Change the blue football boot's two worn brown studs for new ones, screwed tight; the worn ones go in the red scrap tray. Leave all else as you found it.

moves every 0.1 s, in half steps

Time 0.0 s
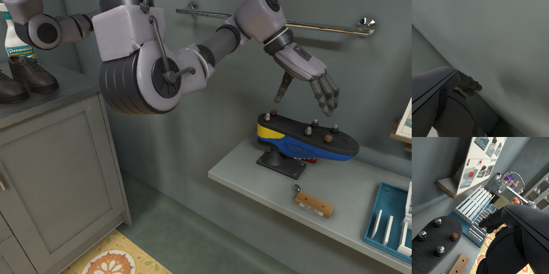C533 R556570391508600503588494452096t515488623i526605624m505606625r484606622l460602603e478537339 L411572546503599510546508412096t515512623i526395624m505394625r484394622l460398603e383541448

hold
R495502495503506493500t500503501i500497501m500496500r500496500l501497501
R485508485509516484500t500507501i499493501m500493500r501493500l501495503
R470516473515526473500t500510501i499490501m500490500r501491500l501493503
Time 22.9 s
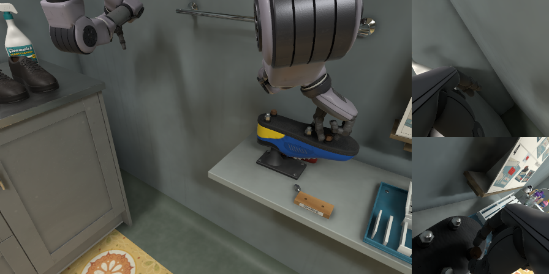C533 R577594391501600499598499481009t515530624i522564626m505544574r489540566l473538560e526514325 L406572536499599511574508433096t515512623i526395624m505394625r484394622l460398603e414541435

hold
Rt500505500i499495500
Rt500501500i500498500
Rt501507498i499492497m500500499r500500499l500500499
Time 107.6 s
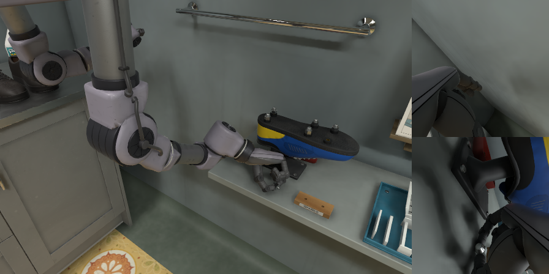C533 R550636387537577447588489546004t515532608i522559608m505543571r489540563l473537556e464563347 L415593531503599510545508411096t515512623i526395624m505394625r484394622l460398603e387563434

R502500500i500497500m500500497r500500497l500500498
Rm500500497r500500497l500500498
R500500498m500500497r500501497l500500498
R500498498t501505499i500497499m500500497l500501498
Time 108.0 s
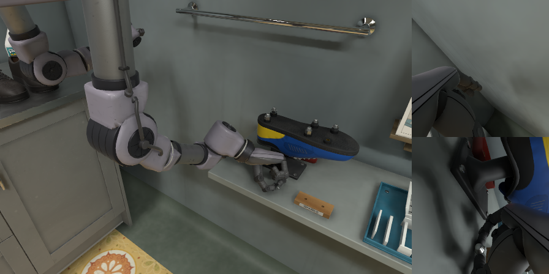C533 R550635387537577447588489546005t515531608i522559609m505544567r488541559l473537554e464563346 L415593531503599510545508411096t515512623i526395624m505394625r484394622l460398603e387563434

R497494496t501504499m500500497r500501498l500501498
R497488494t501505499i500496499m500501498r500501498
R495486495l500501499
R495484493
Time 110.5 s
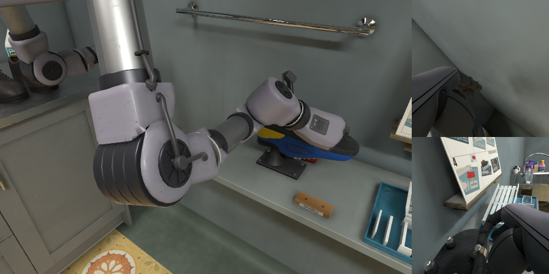C533 R574592391533571562588501452004t514532608i522558609m505545562r488543555l472540551e483551311 L416593531503599510545508411096t515512623i526395624m505394625r484394622l460398603e387563434

R524512510527508513500
R513524506513504506500t502508496i499494497
R502518502t502505498i500496499
Rm500500501
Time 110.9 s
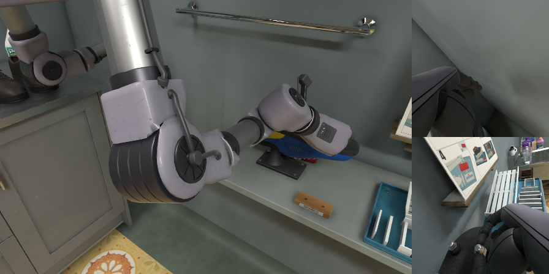C533 R577595392532564570585513449004t515532608i522558609m505545562r488543555l472540551e486551312 L415593531503599510545508411096t515512623i526395624m505394625r484394622l460398603e387563434

R500502498r500500501
R500502500500500502500
hold
hold
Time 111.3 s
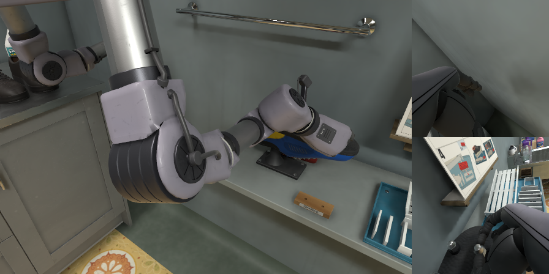C533 R577595392531564570585514449005t515532609i522558610m505545563r488543556l472540551e486551312 L415593531503599510545508411096t515512623i526395624m505394625r484394622l460398603e387563434

hold
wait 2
R502502500504500499500
R502504500
R500504498
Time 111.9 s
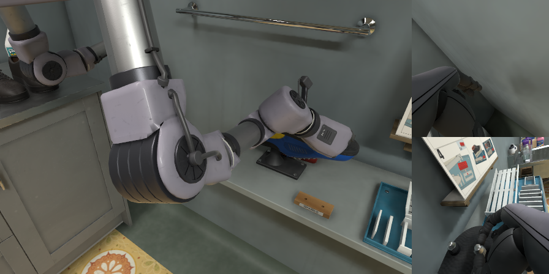C533 R578595392531563571585515449005t515532609i522558610m505545563r488543556l472540551e487551311 L415593531503599510545508411096t515512623i526395624m505394625r484394622l460398603e387563434

R500504500
hold
hold
R500502500
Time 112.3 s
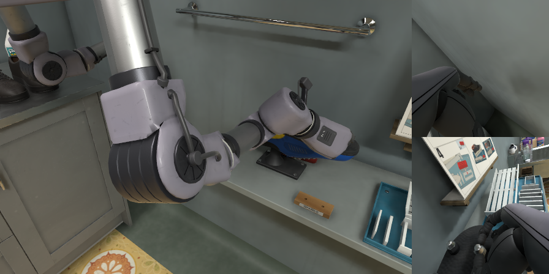C533 R578596392531563571585515450005t515532609i522558610m505545563r488543556l472540551e486551312 L415593531503599510545508411096t515512623i526395624m505394625r484394622l460398603e387563434

R500504500
hold
R500502500
R500502500
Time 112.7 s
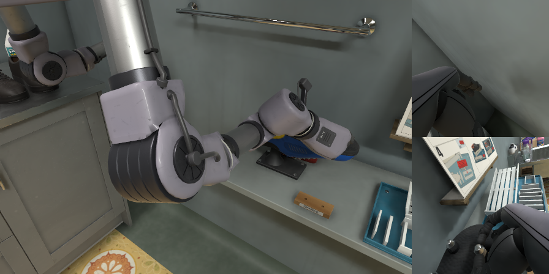C533 R577597392531563571585515450005t515532609i522558610m505545563r488543556l472540551e486552312 L415593531503599510545508411096t515512623i526395624m505394625r484394622l460398603e387563434

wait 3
Rt501504498i500497498
Rt500501499i500499499
Rt500499500i500501500
hold
Rt500499500i500501500
Rt500499500i500501500
Rt500497500i500503500
Rt501494500i501507500m500499503r500499503l500499502
Ri501507500m500499506r500498506l501498505
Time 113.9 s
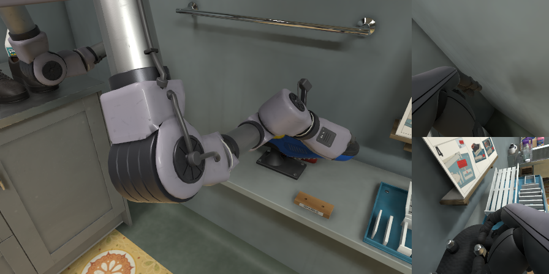C533 R577597392531563571585515450011t515527609i522563610m505545564r488543557l472540551e486552312 L415593531503599510545508411096t515512623i526395624m505394625r484394622l460398603e387563434

Rt500498500m500500506r500498507l501498506
Rm500500506r500499505l500499505
Rm500499505r500499503l500500503
Rr500499502l500500502
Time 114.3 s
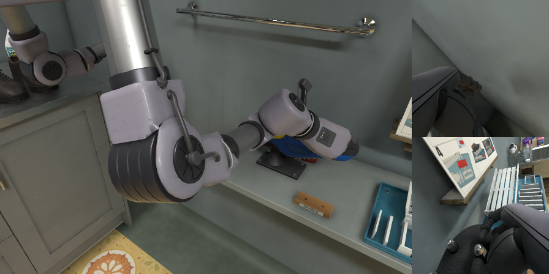C533 R577597392531563571585515450015t515525609i523567610m505544572r489540564l473538558e486552312 L415593531503599510545508411096t515512623i526395624m505394625r484394622l460398603e387563434

hold
Rm500500501r500500501
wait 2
R500498500
R500492498
R492478489
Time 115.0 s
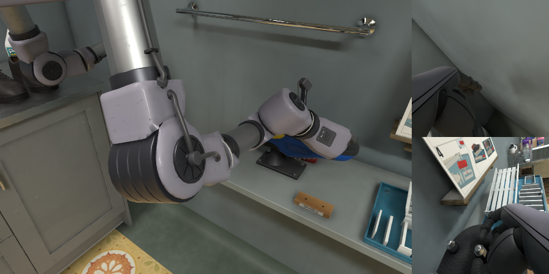C533 R577596392531563571585515450015t515525609i523567610m505544574r489540566l473538559e486551312 L415593531503599510545508411096t515512623i526395624m505394625r484394622l460398603e387563434

R486466480
R483458473491494498500
R484460470481488496500
R494484479473486497500
